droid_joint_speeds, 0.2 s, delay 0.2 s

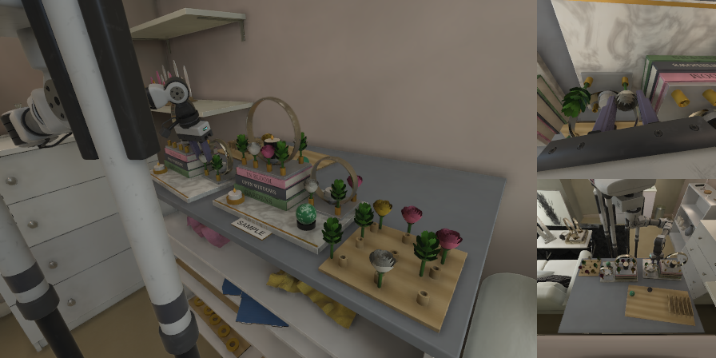R joints -78 78 89 137 107 88 140, 618 33 89, 25 -8 -97, 31 95 0, 35. Torso joints 664. Base. Camera -133 -405 351, 88 26 -39, 25 -96 -7

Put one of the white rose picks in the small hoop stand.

[-0.01, -0.01, 0.05, -0.01, 0.04, -0.02, 0.00, 0.57, 0.000, 0.000, 0.000, 0.00]
